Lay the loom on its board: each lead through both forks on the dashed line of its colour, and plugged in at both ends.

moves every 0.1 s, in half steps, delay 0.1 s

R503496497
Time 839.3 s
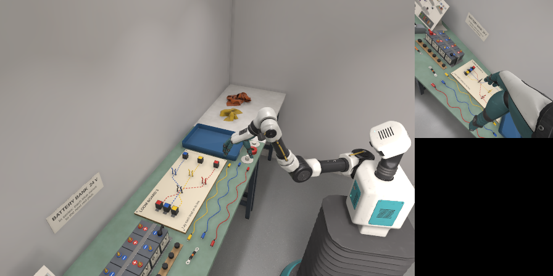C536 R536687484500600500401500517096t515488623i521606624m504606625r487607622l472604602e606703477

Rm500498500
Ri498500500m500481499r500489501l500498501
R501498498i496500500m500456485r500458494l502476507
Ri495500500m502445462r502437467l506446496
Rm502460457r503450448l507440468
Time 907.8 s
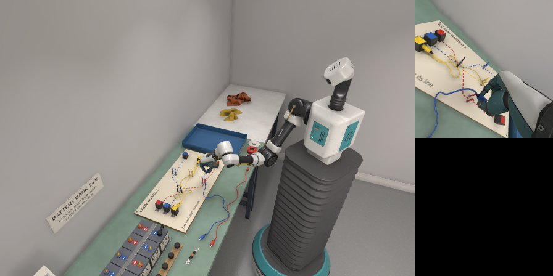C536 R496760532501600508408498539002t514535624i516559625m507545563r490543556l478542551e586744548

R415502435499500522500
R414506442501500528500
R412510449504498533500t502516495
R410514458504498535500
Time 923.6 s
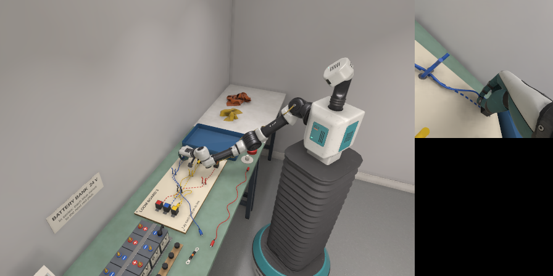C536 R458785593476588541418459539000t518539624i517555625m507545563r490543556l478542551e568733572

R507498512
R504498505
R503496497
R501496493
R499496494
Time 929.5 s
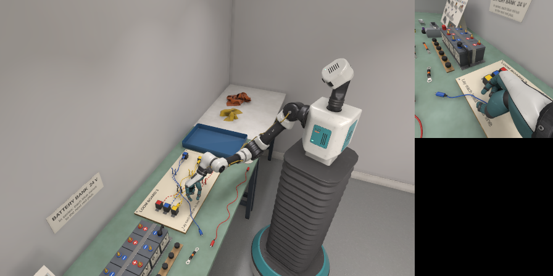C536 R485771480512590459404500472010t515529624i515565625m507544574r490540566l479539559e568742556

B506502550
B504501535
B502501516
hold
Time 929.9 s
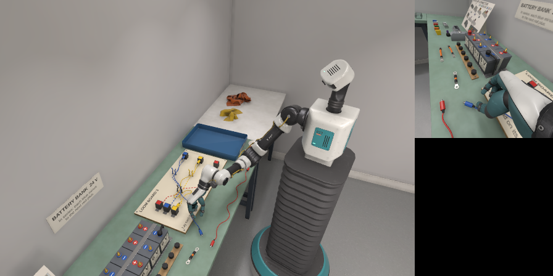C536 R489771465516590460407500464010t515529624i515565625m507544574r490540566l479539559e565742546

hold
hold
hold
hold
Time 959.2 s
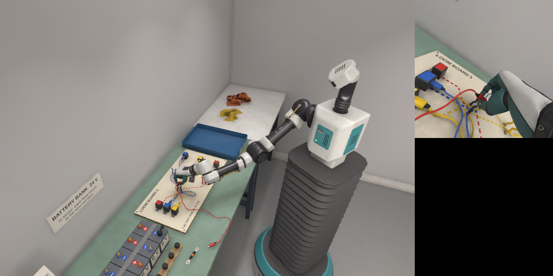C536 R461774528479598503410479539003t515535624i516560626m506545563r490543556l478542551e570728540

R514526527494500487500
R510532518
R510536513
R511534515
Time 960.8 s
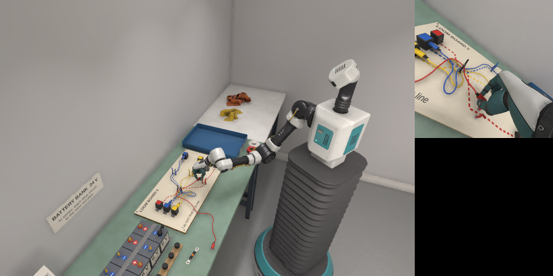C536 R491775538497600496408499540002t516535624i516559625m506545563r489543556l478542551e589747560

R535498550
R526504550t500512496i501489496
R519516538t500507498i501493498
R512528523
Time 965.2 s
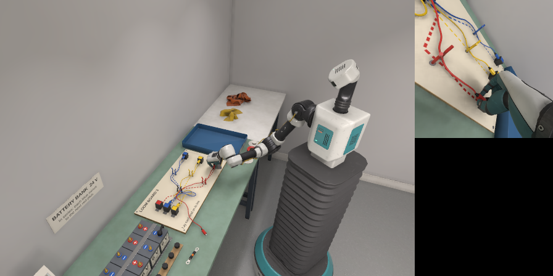C536 R511785573512595527409500541002t516535624i516559625m506545563r490543556l478542551e600749582

R503498507500512500500
R507498506500498500500
R509498505502482499500
R511498504502474499500
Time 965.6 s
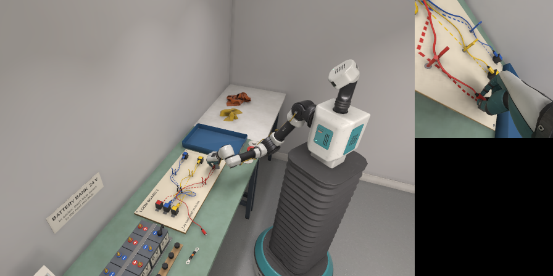C536 R511785573512595527409500541002t516536624i516559625m506545563r490543556l478542551e601749583

R511498504502480499500
R507498506500496500500
R503498507502512499500
R501498508502516499500
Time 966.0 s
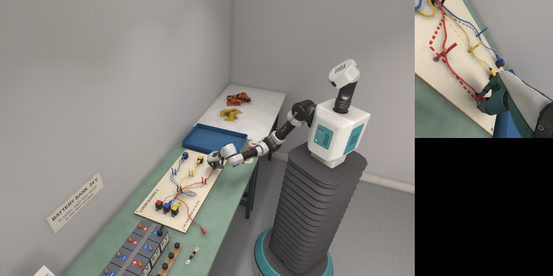C536 R511784573511596527407500536002t516536624i516559625m506545563r490543556l478542551e602749585

hold
hold
Rt498516494i503483493
R506498504
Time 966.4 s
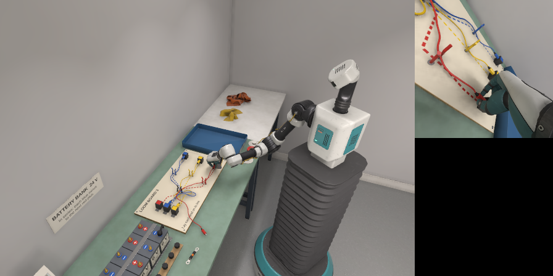C536 R511784573512595527408500539002t517535624i516559625m506545563r490543556l478542551e601749583

hold
hold
Rt499509497i502492497
R505500502t501500500i500500501
R504500500t500498500i499502500
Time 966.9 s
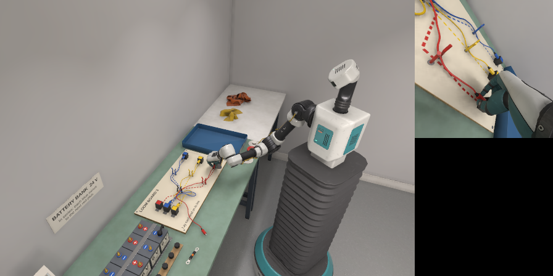C536 R511784573512595527408500540003t517535624i516559625m506545563r490543556l478542551e601749583

R503500497t499496500i499503500
R497500488
R493500479i500502500
R489502474t500498500m500500501r500500501l500500501
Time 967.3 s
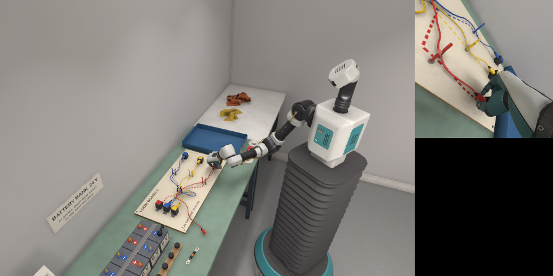C536 R510785572513595528408500540008t516531624i515562625m506545563r490543556l478542551e600749580

R489502474m500499505r500499502
R495500483t499499500m500498507r500498506l501498505
Ri500501500m500499504r500499504l500499503
R502498499m500500502l501497504
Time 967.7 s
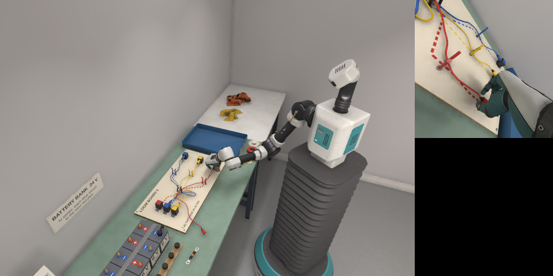C536 R509786568512595528408500540009t516530624i516563625m506543569r490541560l478540554e599750576

Rm500500502r500500502l501498503
hold
Rm500500502r500500502
Rm500500502r500500502l500501501
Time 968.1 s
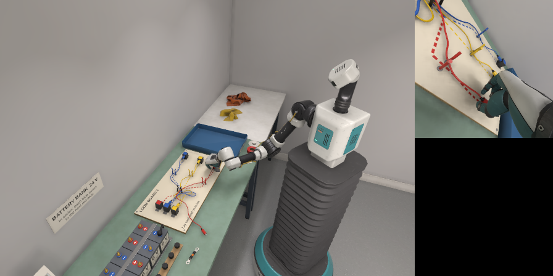C536 R509786569512595528408500540009t515530624i516564625m506543572r490541564l479539558e599750576

Rm500500502
Rm500500502r500500502l500501501
Rt500505500i500495500m500500502r500499502l500500501
R504498500
Rt499505500i500495500
Rt499505500i500495500
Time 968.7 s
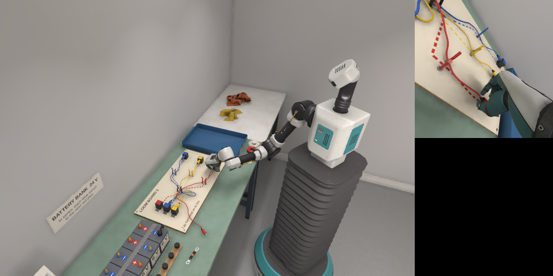C536 R509786569512595528408500540002t515534624i516560626m506543574r490540566l479539559e599750577

Rt500504500i501495500
R502498499t500505500i501494500
R502496499t501504499i501495499
R502494499t501512496i502487495m500500498r500500498l500501498
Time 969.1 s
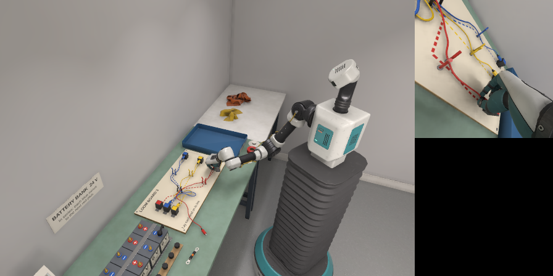C536 R509786569512595528408500540000t515537625i516556626m506543574r490540566l479539559e600750577

R503490501t501516495i502484494m500500497r500500497l501500497
R504492505m500500497l501501497
R506494508t501515495m500500497r500500497l501501497
R507496510t501518493i503483493m500500497r500500497
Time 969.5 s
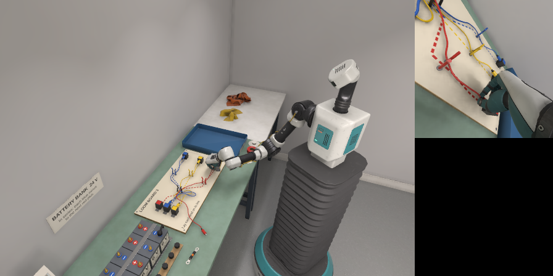C536 R509785569512595528408500540000t516538625i516555626m506543571r490540563l479540556e600750578

R507496512t501521492i504480492m500500497r500500497l500500498
R509498516t501523490i504477490m500500497r500500497l500500498
R509498516t502526489i505475488m500500497l500500498
Rt502529487i506472486m500500497r500501497l500501498
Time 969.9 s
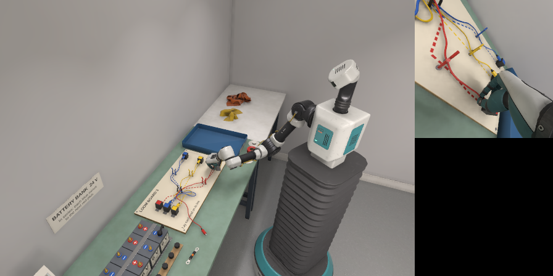C536 R509785570512596527408500539000t517538625i517554626m506543567r491540560l479540553e600749579

R509498511t501530486i505471485m500500497
Rm500501498l500501499
Rm500501498r499501499l500501499
hold
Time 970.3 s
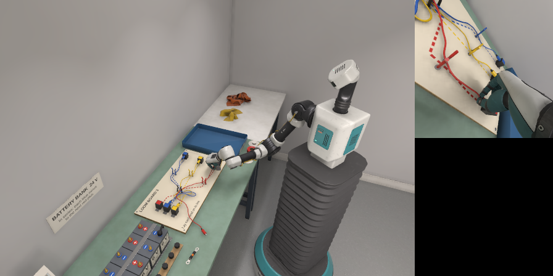C536 R509785570512596527408500539000t518538625i517554626m506544563r490541557l479541552e600749580

R511498515
R512498517m500501500r500501499
R513498520
R512498517
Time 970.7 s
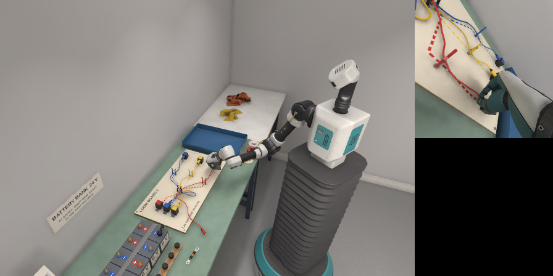C536 R510785571512596527408500539000t518539625i517554626m506545563r490542556l478542551e600749581

R512500517
hold
hold
R508500509
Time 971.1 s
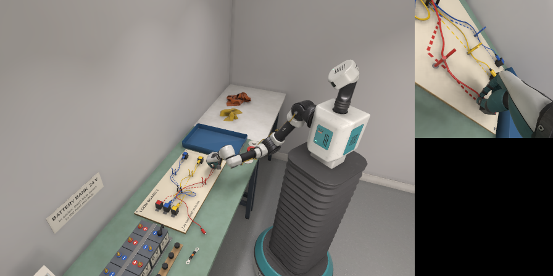C536 R510785571511596527408500539000t518539625i517554626m506545563r490542556l478542551e601749582

R503498503
R500498496
R497498493
hold
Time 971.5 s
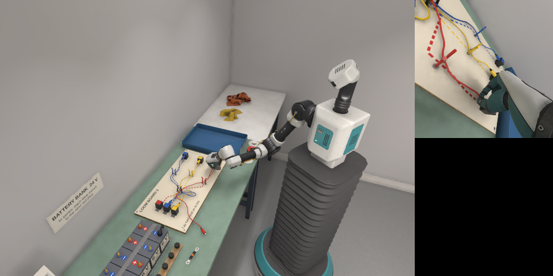C536 R510785570512595528408500540000t517539625i516554626m506545563r490542556l478542551e600749579

hold
Rt501522491i504478490m500500499r500501499
Rt500515495i502486495
hold
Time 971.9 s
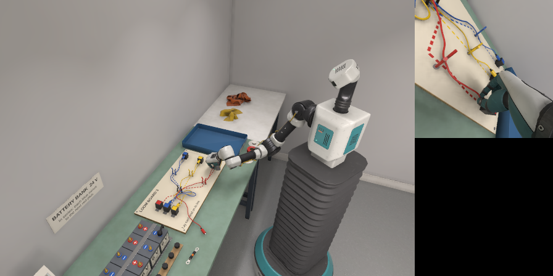C536 R509785570513595528408500540000t516538625i516554626m506545562r490543556l478542551e599749578

Rt500513495i502488495m500499501r500500501
Rt500505498i501496498m500498504r500499504l501499503
Rt500495499i500506499m500500506r500498509l501498507
Rt500492500i499509500m500499506r500499506l500498505
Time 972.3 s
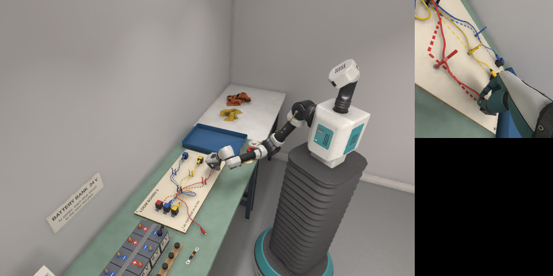C536 R509785570512595528408500540000t515536625i516556625m506544566r490541560l479541554e599749578

Rt500492500i499510500
Ri499506500m500500502r500500502l500500502
Rt500498500m500500502
Rm500500502
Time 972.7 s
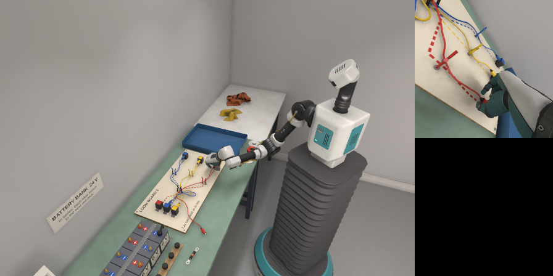C536 R509785570512595528408500540011t515529625i515565625m507544571r490541565l479540558e599749578

Rm500500502r500499501l500500501
Rt500501500m500500502r500499501
R501484497i500499500m500500502l500499501
R501460497
R499438494496496502500
R495430485490492502500
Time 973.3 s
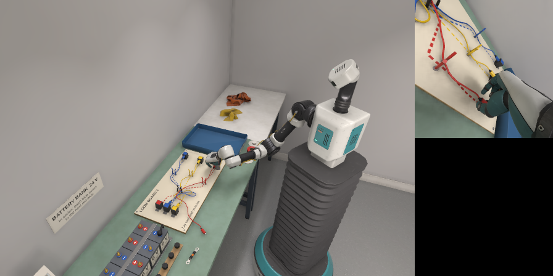C536 R509780570512595528408500540010t515530625i515564625m507544573r490540566l478539560e598749579

R490442472481486502500
R482462460474480500500
R480482454470474502500
R478492451469474503500
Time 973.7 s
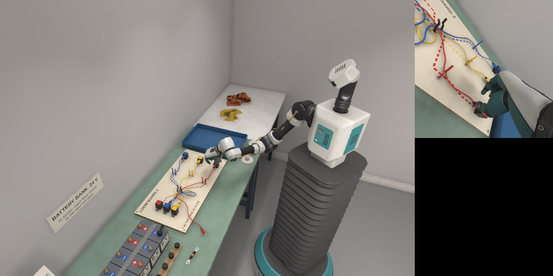C536 R506771564509598516404504529009t515530625i515564625m507544574r490540566l478539560e594746584

R480494450469474503500
R480496450469474503500
R481494452469474503500
R479496452469474503500
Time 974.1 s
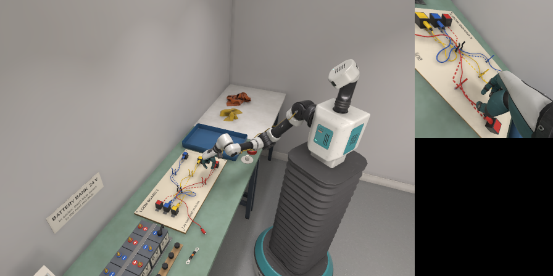C536 R502771554506600497401506511009t515530625i515564625m507544574r490540566l478539560e592743589

R478496451468474501500
R476498451466474502500
R478498451467474504500
R476498451469474503500
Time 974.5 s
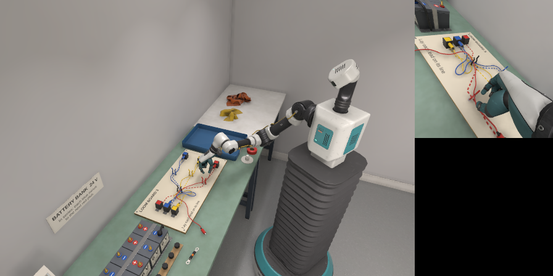C536 R497771544508597477401506492009t515530625i515564625m507544574r490540566l478539560e589740592

R479496452471476504500
R482496460473480503500
R487496471479486503500
hold
